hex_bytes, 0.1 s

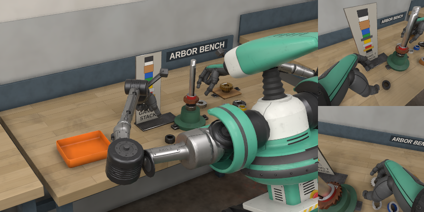R 194 849 1756, -45 87 -20, -42 -1 91, 32, tips 15 14 125, 15 79 125, 6 43 74, -10 40 66, -22 39 59. L 6 823 1511, 46 87 19, 37 1 -93, 51, tips 15 -14 124, 24 -79 125, 6 -79 125, -10 -40 66, -21 -39 59. Base. Camera 957, 1 47 88, 100 -2 0

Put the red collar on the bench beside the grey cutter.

8B57467C08228027BBA9880080080080080080080080080080080080080080080080080080080080080079E800800800800800800800800800800800800800800800800800800
